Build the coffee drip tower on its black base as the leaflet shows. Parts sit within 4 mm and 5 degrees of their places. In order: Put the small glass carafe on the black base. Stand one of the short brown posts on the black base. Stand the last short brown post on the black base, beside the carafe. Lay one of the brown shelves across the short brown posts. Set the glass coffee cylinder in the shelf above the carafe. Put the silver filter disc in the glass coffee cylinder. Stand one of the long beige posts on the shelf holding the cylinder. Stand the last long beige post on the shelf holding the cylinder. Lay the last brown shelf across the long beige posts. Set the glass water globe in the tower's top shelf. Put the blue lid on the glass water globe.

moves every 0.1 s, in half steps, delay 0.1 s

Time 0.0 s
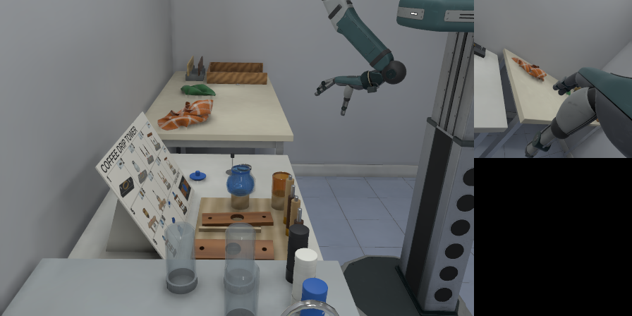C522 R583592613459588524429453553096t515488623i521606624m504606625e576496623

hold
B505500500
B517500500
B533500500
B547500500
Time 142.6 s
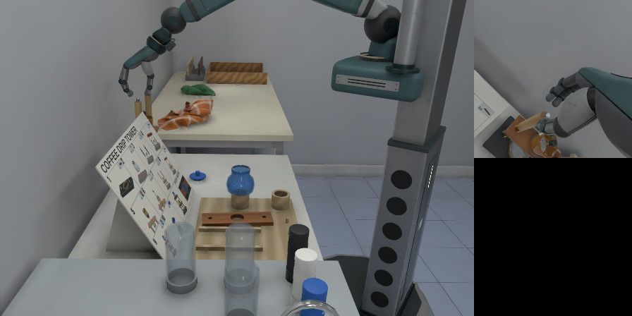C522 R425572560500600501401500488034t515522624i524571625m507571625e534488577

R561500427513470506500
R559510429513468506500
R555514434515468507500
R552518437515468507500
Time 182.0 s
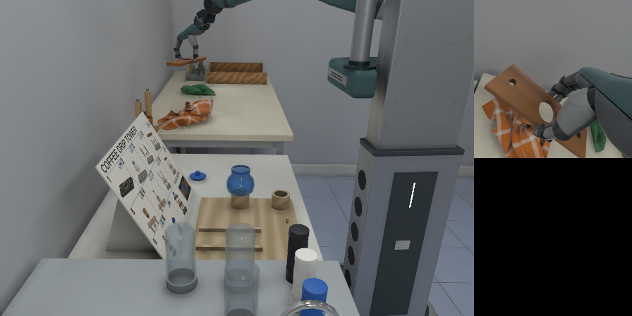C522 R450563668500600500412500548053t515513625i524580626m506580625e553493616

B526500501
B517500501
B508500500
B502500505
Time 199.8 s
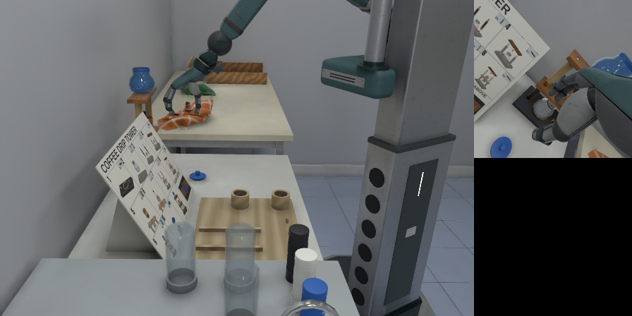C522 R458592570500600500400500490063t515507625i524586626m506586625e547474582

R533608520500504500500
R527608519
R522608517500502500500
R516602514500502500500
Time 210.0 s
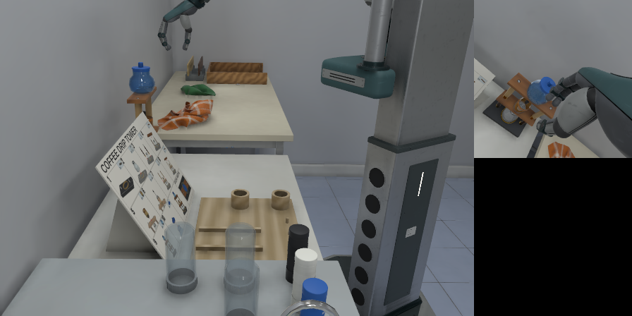C522 R451541584500600500400500499036t515521624i524573626m507572625e562457589

R500500500
hold
hold
hold
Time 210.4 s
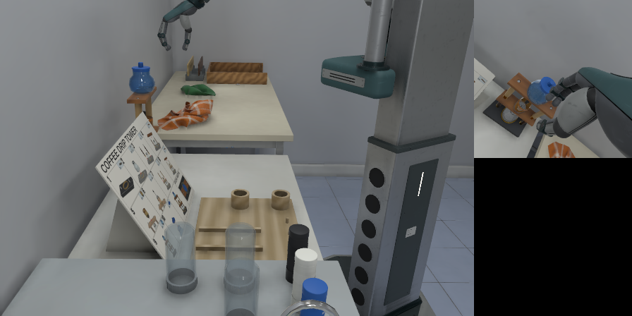C522 R451541584500600500400500499036t515521624i524573626m507572625e562457589

hold
hold
hold
hold
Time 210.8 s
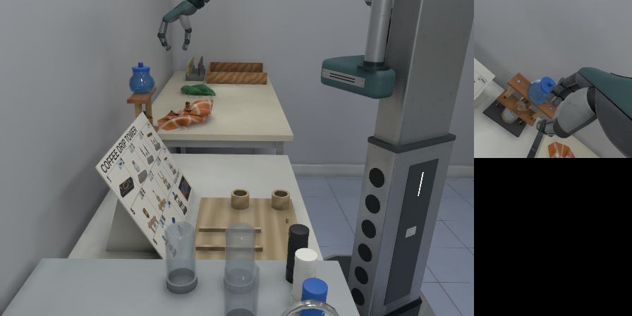C522 R451541584500600500400500499036t515521624i524573626m507572625e562457589

done
